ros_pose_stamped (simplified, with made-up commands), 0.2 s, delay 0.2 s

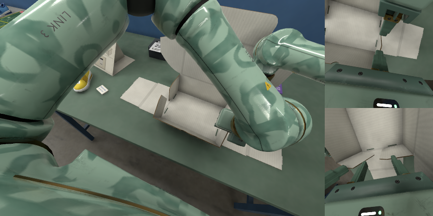R 508 -92 126, -12 0 -99, 99 -3 -12, 68. L 405 -86 140, 45 -3 -89, -5 -100 1, 0. Base. Head 25 55. Camera 152 31 504, 52 24 -82, 42 -91 0
right_pose: {position: {x: 0.5082, y: -0.0923, z: 0.1261}, orientation: {x: -0.716, y: -0.696, z: 0.042, w: 0.043}}
right_gripper: {position: 0.0678}
left_pose: {position: {x: 0.4049, y: -0.0865, z: 0.1403}, orientation: {x: 0.972, y: -0.022, z: 0.233, w: 0.012}}
left_gripper: {position: 0.0000}
base: {forward: 0.0000, left: 0.0000, turn_left: 0.000}
head: {pan: 0.436, tilt: 0.960}

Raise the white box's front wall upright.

right_pose: {position: {x: 0.5092, y: -0.0931, z: 0.1192}, orientation: {x: -0.716, y: -0.694, z: 0.050, w: 0.050}}
right_gripper: {position: 0.0675}
left_pose: {position: {x: 0.4386, y: -0.0846, z: 0.1246}, orientation: {x: 0.945, y: -0.022, z: 0.325, w: 0.012}}
base: {forward: -0.0001, left: 0.0000, turn_left: 0.000}
